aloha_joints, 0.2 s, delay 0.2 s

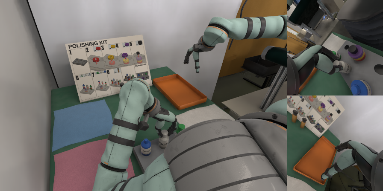R joints 96 45 -77 96 -146 90 -130, 576 -62 210, 0 0 -100, 100 0 0, 81, tips 13 -10 103, 18 89 104, 3 90 105. L joints 21 31 -7 129 122 -131 8, 335 162 99, 0 0 -100, 3 100 0, 15, tips 14 -23 105, 16 -51 105, 3 -52 105. Torso joints 240. Base. Camera -11 349 532, 78 -25 -58, -30 -95 0
[0.358, 0.546, -0.115, 2.256, 2.127, -2.289, 0.146, 0.19, 0.014, -0.023, 0.105, 0.016, -0.051, 0.105, 0.003, -0.052, 0.105, 1.673, 0.786, -1.348, 1.674, -2.556, 1.567, -2.269, 1.00, 0.013, -0.010, 0.103, 0.018, 0.089, 0.104, 0.003, 0.090, 0.105, 0.240, 0.000, 0.000, 0.000]

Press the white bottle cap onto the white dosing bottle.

[0.356, 0.545, -0.116, 2.255, 2.124, -2.290, 0.145, 0.32, 0.014, -0.017, 0.104, 0.016, -0.059, 0.105, 0.003, -0.060, 0.105, 1.673, 0.786, -1.348, 1.674, -2.556, 1.567, -2.269, 1.00, 0.013, -0.010, 0.103, 0.018, 0.089, 0.104, 0.003, 0.090, 0.105, 0.240, 0.000, 0.000, 0.000]
